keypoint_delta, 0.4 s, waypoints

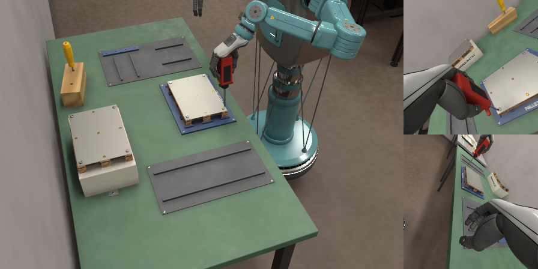R -11 892 1680, 0 100 0, -20 0 -98, 26, tips 15 26 124, 24 67 126, 6 67 125. L 77 818 1128, 2 100 -2, 89 -1 46, 35, tips 11 -22 124, 26 -71 125, 7 -73 125. Base. Camera 1016, 0 70 71, 100 0 0

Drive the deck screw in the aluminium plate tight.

R500500500501500505499500496t500499500i500499500m500500500 L479484493487500493514499508t508464487i497517495m499518494 B500500500
